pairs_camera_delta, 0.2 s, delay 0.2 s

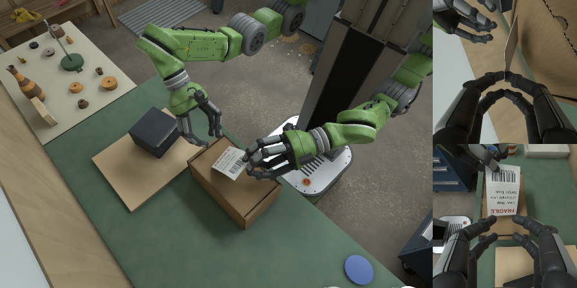R -23 -18 692, 43 80 41, -74 57 -35, 26, tips 18 -21 147, 18 21 147, -18 21 147, -18 -21 147. L 80 50 621, -93 35 10, 33 72 61, 0, tips 18 5 146, 18 -6 146, -18 -6 145, -18 5 145. Base. Camera 1610, -5 -51 -86

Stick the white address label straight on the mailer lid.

R: position x=+0 y=+0 z=+0 thumb thumb_x=+0 thumb_y=+0 thumb_z=+0 index index_x=+0 index_y=+0 index_z=+0 middle middle_x=+0 middle_y=+0 middle_z=+0 ring ring_x=+0 ring_y=+0 ring_z=+0 | L: position x=+0 y=+12 z=+19 rotation rx=-6.7 ry=+5.4 rz=-3.4 thumb thumb_x=+0 thumb_y=-13 thumb_z=-6 index index_x=+0 index_y=+18 index_z=-9 middle middle_x=+0 middle_y=+17 middle_z=-9 ring ring_x=+0 ring_y=-17 ring_z=-10 | base forward=+0 left=+0 turn_left=+0.0
